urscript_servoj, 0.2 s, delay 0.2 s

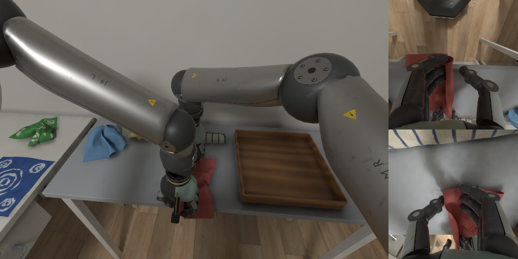R joints 107 -10 -125 61 -61 35 -105, 596 68 26, -4 5 -100, -1 -100 -5, 24, tips 0 -22 145, 23 20 146, 0 20 146, -23 20 147. L joints 121 14 -124 124 -57 11 104, 408 77 25, 4 5 -100, 1 100 6, 24, tips 0 21 145, 23 -20 147, 0 -20 147, -23 -20 147. Torso joints 615. Base. Camera 140 9 551, 75 7 -66, 9 -100 0
servoj([1.8743, -0.1763, -2.1786, 1.0653, -1.0686, 0.6159, -1.8265]) # right
rq_move(206) # right
set_thumb([0.000, -0.022, 0.145]) # right
set_index([0.023, 0.020, 0.146]) # right
set_middle([0.000, 0.020, 0.146]) # right
set_ring([-0.023, 0.020, 0.147]) # right
servoj([2.1188, 0.2470, -2.1625, 2.1704, -0.9876, 0.1857, 1.8108]) # left
rq_move(207) # left
set_thumb([0.000, 0.021, 0.145]) # left
set_index([0.023, -0.020, 0.147]) # left
set_middle([0.000, -0.020, 0.147]) # left
set_ring([-0.023, -0.020, 0.147]) # left
set_torso([0.615])
set_base([0.000, 0.000, 0.0000])

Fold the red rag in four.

servoj([1.8519, -0.1584, -2.1343, 1.0605, -1.0256, 0.5998, -1.8051]) # right
set_thumb([0.000, -0.023, 0.146]) # right
set_middle([0.000, 0.021, 0.147]) # right
servoj([2.1353, 0.2216, -2.1861, 2.1704, -1.0322, 0.2094, 1.8173]) # left
rq_move(205) # left
set_thumb([0.000, 0.022, 0.145]) # left
set_base([0.000, 0.000, -0.0003])
